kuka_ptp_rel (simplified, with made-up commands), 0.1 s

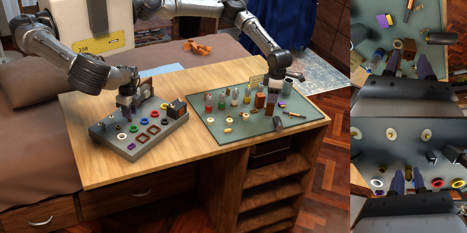R joints 94 -6 -125 128 70 -59 -71, 224 37 866, 0 0 -100, -49 87 0, 24. L joints 48 76 -62 84 81 -76 50, 454 583 879, 1 0 -100, 68 -73 0, 44. Torso joints 346. Base. Camera 1344 -492 1829, -65 43 -62, 54 84 1

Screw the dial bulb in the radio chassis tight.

R: PTP_REL {A1 0.03, A2 -0.22, A3 -0.34, A4 -0.11, A5 -0.19, A6 0.30, A7 -10.82}
L: PTP_REL {A1 -0.11, A2 -0.07, A3 -0.06, A4 -0.07, A5 -0.03, A6 0.17, A7 0.00}
SET_torso({t1 1.4})
